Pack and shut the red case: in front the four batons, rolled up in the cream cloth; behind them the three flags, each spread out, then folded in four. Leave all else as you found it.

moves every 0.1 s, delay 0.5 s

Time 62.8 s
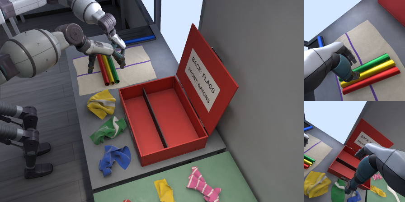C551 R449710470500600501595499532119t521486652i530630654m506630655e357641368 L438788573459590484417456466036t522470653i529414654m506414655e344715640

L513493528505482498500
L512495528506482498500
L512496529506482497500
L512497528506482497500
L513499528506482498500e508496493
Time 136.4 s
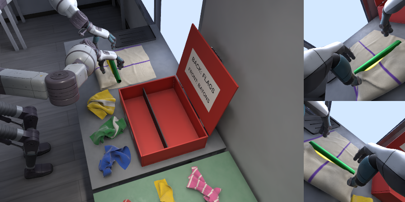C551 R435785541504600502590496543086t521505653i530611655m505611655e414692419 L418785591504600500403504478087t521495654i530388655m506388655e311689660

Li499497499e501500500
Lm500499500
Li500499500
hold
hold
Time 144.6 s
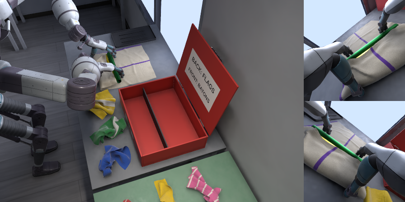C551 R434806541506600502591494541119t521480649i530636650m506637651e429706425 L416806591506600502403507476119t521520649i530364650m506364651e324703667

Rt500509503i500493502m500497501 Lt500497501i500504502m500502501
R501499500t500509502 Lt500492502i500507502m500503501
R501499500t500508502 Lt500489503i500509503m500504501
Rt500508502i500493502m500498500 L500500500t500499501i500500499m500499500
R500499500500500501500t500505502i500493503 L501499500500500502500t500499500i500503501m500499500
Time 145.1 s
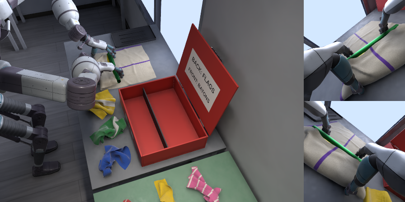C551 R434806541506600502591494541119t521484650i530633652m506633652e429706425 L417806591507600502403507476119t521518650i530367652m506367653e324703667

R501497500498500503500t500507502i500492503m500498501 L501497500499500504500t500499501i500501500
R502495501497500506500t500506502i500493503 L502495501499500506500
R502495501497500507500t500509502i500492503m500497501 L502495501498500507500t500494502i500504501m500501500
R503495501497500507500t500507502i500493503m500498501e501486502 L503495501498500508500t500490503i500506503m500503501
R503495501497500507500t500512504i500487504m500492502 L503495501498500508500t500488503i500507503m500504501
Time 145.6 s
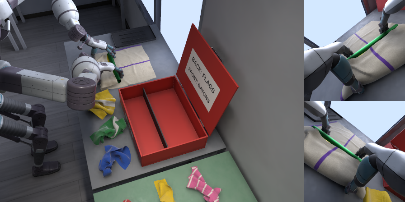C551 R434806541505600502591494541119t521485651i530633652m506632653e429706425 L417806591506600501403506475119t521517650i530368652m506368653e325703666

R503495502497500507500t500511503i500488503m500493501 L504495501498500507500t500491502i500506502m500503501
R503496501497499506500t500506502i500494502m500497500 L504496501499500506500t500491502i500507502m500503500e506489497
R502498501498499505500t499503501i500499500m500501500 L503497501499500505500t500498501i500502501m500503500e507489496
R503498501498500504500t499501501i500502500m500502500 L503498501499500504500t500499500i500501500
R502499501498500504500t499505501i500502499m500499500 L502499501499500504500t499497501i500498499
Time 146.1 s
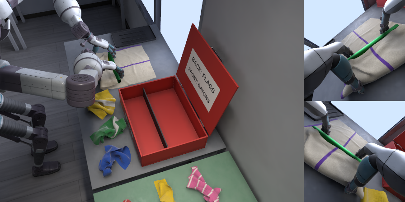C551 R435803541495600498591506540119t522487652i530629654m506629654e429701427 L417804591494600498403494476119t522513652i530369653m506370654e327698665

R504496502499500503500t500509502i500499500m500497500 L504496501499501504500t499492502i500501500m500502501
R504499501499500503500t500510502i500497501m500496500 L503498501499500504500t500490502i500501500m500503500
R504499501498500503500t500510502i500495502m500496500 L504499501499500504500t500488502i500501500m500504500
R504499501498500503500t500498499i500498500m500498500 L503499501499500503500t500494501i500499500m500502500
R503499502499500503500t500496498i500500499m500498500 L503499501499500503500t500495501i500499500m500502501
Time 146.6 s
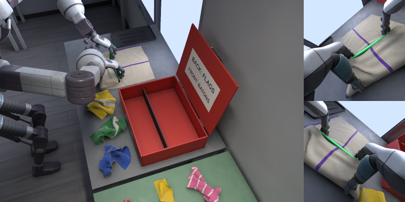C551 R436802542486599494590515540115t522490653i530625655m506626655e430698428 L419802591486599496404485476115t522510653i530376655m506373654e330694664

R503499501499500502500t500497498i500499498m500497500e500496503 L503500502t500499500i500497499m500501500
R503499501499500502500t500498500i500507498m500499500e500496503 L504499501500500502500t500497500i500500499m500502500
R504500501t500504501i500504499m500498500e500497503 L504500501500500502500t500509498i500493498m500500499
R503502501t500503500i500503499m500498500 L503502501t500506498i500494498m500503500
R503501501i500496500m500495500 L503501501t500504498i500497497m500505500
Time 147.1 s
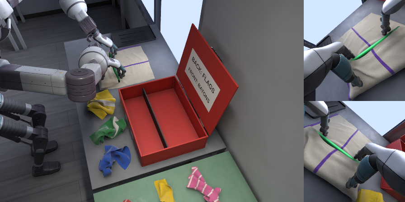C551 R438801542481598491589521540102t522497654i530618657m506621655e430697429 L420801592480598495405479476099t521498655i530381657m506377655e332692662

R503500501t500501499i500493499 L503500501t500499499i500504498m500505500
Rt500503500i500492500m500496500 Lt500497500m500505500
Ri500501500m500499500 Lt500496500i500501499m500504500
R501500500t500507501i500500501m500497500 Li500503500
Rt499501500i500498500m500499500 Lt500497500m500501500
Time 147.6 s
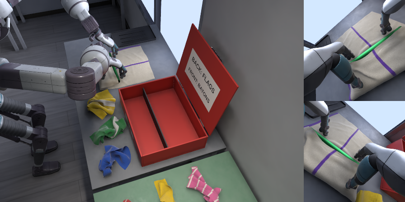C551 R439801543479597490589523539099t522500654i530622655m506617655e430696431 L422801592477597494406476476101t521502654i529380656m506381655e334690661

R500500500500500501500i500498499 Lt500499500i500502500
Rt500498499i500499499 Li500501500
R500500500t500498500i500502500
Rt500501500i500501500 Lt500502500i500498500m500498500
R499500500t500497501i500503501m500503500 L499500500t500506500i500495500m500495500
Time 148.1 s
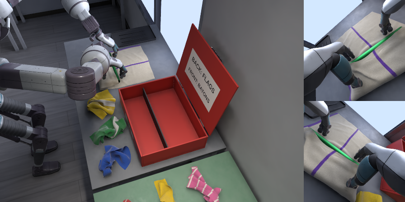C551 R440801543479597491589523539089t522505654i530616656m506613655e430696431 L422801592477597494406477476091t522497653i529386655m506386654e334691661

R498500499500500499500t500490500i500508500m500510500 L497500499t500509500i500492500m500492500
R497500499t500486499i500510500m500515500 L496500499t500510500i500490500m500490500
R496499499t500489498i500508499 L496499499500500499500t500509499i500491500m500490500
R496499499 L497499499
R496499499500500499500 L497500499i500498500
R497500499 L497500499
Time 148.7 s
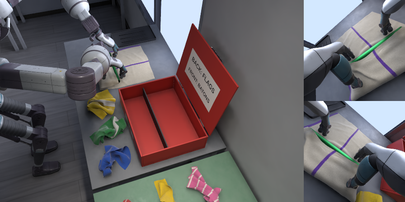C551 R439801543478597491589524539100t521499654i530621655m506617655e430696431 L422801592477597494406477476101t521503653i530381655m506381655e334691661

R497500498 L497500498
R497500498 L497500498500500499500
R497500499501500499500 L496500498
R496501499t500497499i500503499m500503499 L496501499501500498500t500503499i500497499m500497499
R495503499501500498500t500493497i500506497m500507497 L496502499501500498500t500508496i500494497m500493497
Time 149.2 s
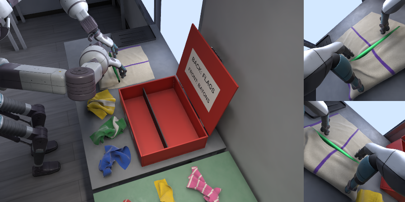C551 R437801542480598491589522539119t521488652i530628654m506628655e430696430 L420801592478597494406477476119t521512652i530372654m506372655e333691662

R495504498501500497500t500491495i500511494m500510495 L496504499501500497500t500510495i500491495m500490495
R496504499501500497500t500489494i500511493m500510494 L496504499500500497500t500510494i500490494m500490495
R496504499502500497500i500507496m500506496e500501499 L495504499501500497500i500493496
R495504499t500497498 L495504499501500497500
R495504498501500497500 L495505498501500497500
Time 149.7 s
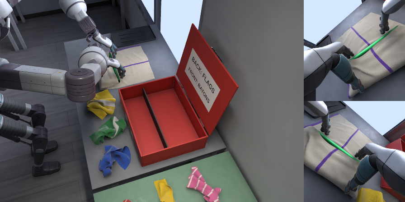C551 R436801542481598492590520540119t521485651i530631653m506631654e430697429 L418801591481598495405480476119t522515651i530369653m506368653e332692663

R497503499501500497500 L496504498500500497500
R497505499502500496500 L497505499501500496500
R498506499502500495500 L498506500501500495500
R497507498503500494500 L497507500502500494500e496509502
R497507499503500494500t500501501i500497502m500499501 L497507499502500494500t500499501i500502501m500503501e497508502
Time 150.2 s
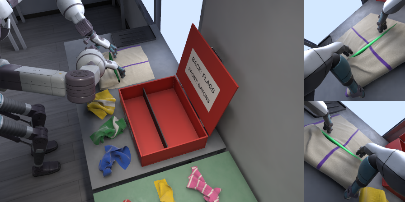C551 R434803541486599494590515540119t521475646i530641647m506641648e430698428 L416803590486599497404485476119t522524646i530360647m506359648e329695664

Rt500505503i500494504m500496503 L499503499501500495500t500495503i500505503m500506503e498505501
R500502500i500493504 Li500505503m500506503
R502497500500500499500t500504502m500495503 L502497501i500505503m500505503
R501498500t500504502i500495502m500495503 L501498500t500496502i500505503m500505503
R500498499t500504502i500496502m500495503 L500498500t500497502i500505503
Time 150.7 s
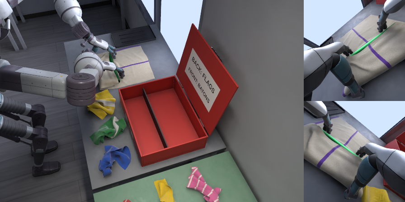C551 R433806541495600498591505541119t521476646i530640648m506641648e429702427 L415806590495600499403494476119t521525646i530360647m506359649e327699665

R499498499m500495503 L499498499t500497502i500505503m500504502
R498498499t501503502i500500499m500496501 L498498499t500497502i500501500m500503501
R498499500t500504502i500500499m500496501 L498499499t500495502m500504500
R498500500t500505502m500497500 L498499500t500493503
R498500500t500504501i500498501m500499500 L498500500i500504502m500501501
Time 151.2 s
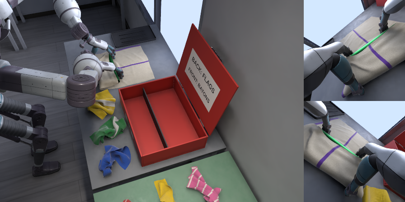C551 R433806541497600498591503541119t521482650i530633652m506633653e429703427 L416806590496600499403496475119t521518649i530367652m506368654e327699665

R497500499t500509502i500495502m500497500 L498500499t500490503i500508503m500504501
Rt500511503i500493503m500496501 L498500499t500488503i500509503m500505501
R498500499t500516504i500490503m500494501 L498500499t500483504i500512504m500507501
R498500499t500513503i500491503m500495501 L497501500t500485504i500510503m500505500
Rt500515504i500490503m500494501 L498500500t500483504i500512503m500506500
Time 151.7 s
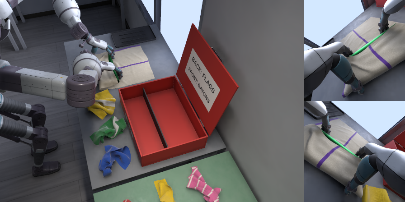C551 R432805540497600498591503541119t521484651i530633651m506630654e429703426 L415805590496600499403496475119t521516651i530367652m506370654e326699666

R498500500t500513503i500492502m500495500 L498501500t500485504i500510503
R498500500t500516504i499490503m500494501 L497501499t500488503i500507502m500503500
R498501499t501514503i499492502m500495500 L497502499500501500500t500490503i500505502
R498500499t501516504i499491503m500494501e500498500 L497502499
Rt501514504i500492503m500495501e500498500 L497501499
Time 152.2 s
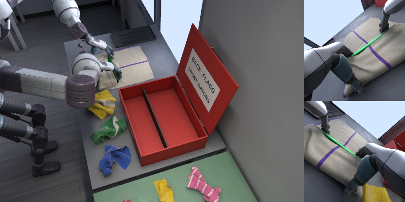C551 R431805540497600498591504541119t521485651i530632652m506629655e429703426 L414805589497600499403496475119t522517651i530369653m506372654e326699666

R498500500t500519505i500487505m500491501 Lt500488504
R498501499t500517504i500488504m500492500 L497501499i500506502
R498501499t500519505i499487504m500491500 Lt499487504i500507502m500503501
R498501499t500521505i499487504 L498501499t499486504i500508502m500504501
L499501500t499485504i500509503
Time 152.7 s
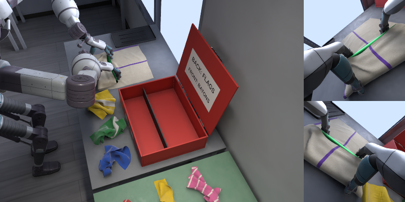C551 R430805540497600498591504541119t521485652i530631653m506629655e429702426 L413805589497600499403497476119t522517651i530370653m506373654e325699666

Lt500484505
Lt500484504i500510503m500506500
Lt500483504i500511503
Lt500482505i500511504
R499502500 Lt499480506i500513504m500507501
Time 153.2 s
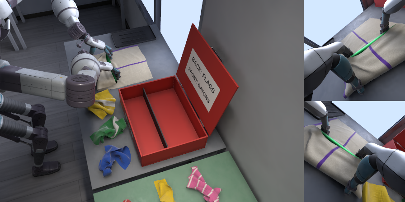C551 R429804539497600499591503540119t521485651i530630653m505627654e429702426 L412805589496600499403496476119t522516651i530370653m506372654e325699666

Lt499479506m500508501
Li500514504
hold
hold
hold
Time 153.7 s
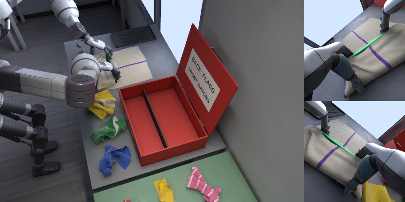C551 R429804539497600499591503540119t521485651i530630653m505627654e429702426 L412804589496600499403496476119t522516651i530370653m506372654e325699666

Lt500478506
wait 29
Rt500525506i500485504m501491501 Lt500475506i500515504m500509501
R500502500500499501500t501528506i500483505m501490501 L499503500500500501500t500471506i500518504m500510500
R500503500t501529506 Lt500470506
R500504500499500501500t500529506i500483504 L500503500500500501500
R499504500499500501500i499483504m500490500 L501503500500501501500m500510501
R500504500499499502500 L501503500500501501500t500470506
Rt500525505i500487503m500493500
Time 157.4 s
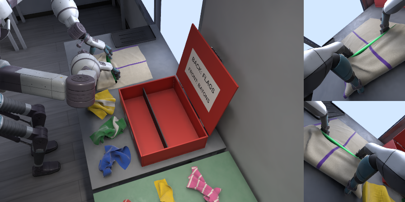C551 R429804539496600498591504540119t521485651i530630654m505627655e429702426 L412805589496600499403496476119t522516651i530371654m506373654e325699666

Rt500524505i500488503 L500503500500500500500
Rt499519505i500492503m501496501
Rt499514504i500495502m501498500
Rt499511503i501497501
Rt499512503i500496501
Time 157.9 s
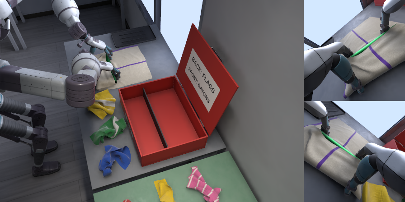C551 R430804540494600498591506541119t522484651i529628654m505625654e429702426 L412805589494600499403494476119t522516651i530371654m506373654e326699666

Rt499512504i500494502
Rt499513504i500493503
Rt499514504m500495501
Rt499515504i500492503
Rt499516504i500491503m500494501
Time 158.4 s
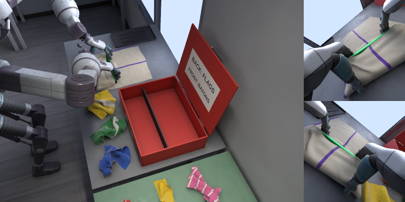C551 R429805539494600497591507541119t522484651i529630653m505627654e429702426 L412805589494600499403494476119t521516651i530371654m506373654e326699666

Rt499517504i500490503
Rt500518504
Rt500519505i500489504m501493501
Rt500520505i500488504
Rt500521505
